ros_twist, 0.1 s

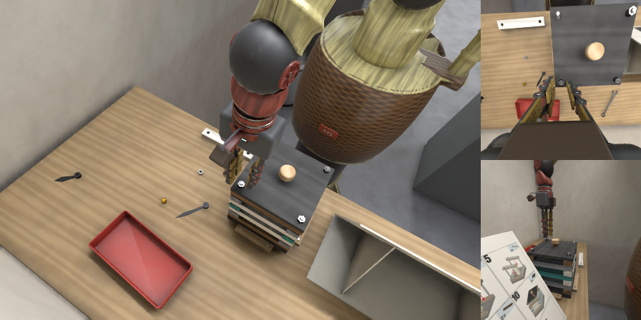R 563 -66 212, 0 0 -100, -10 100 0, 27. Base. Camera 813 66 695, -48 -27 -83, -60 80 8

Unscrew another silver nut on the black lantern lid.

twist: {linear: {x: -0.001, y: 0.001, z: -0.053}, angular: {x: 0.00, y: 0.00, z: 0.00}}
gripper: {position: 0.027}
cmd_vel: {linear: {x: 0.000, y: 0.000}, angular: {z: 0.00}}
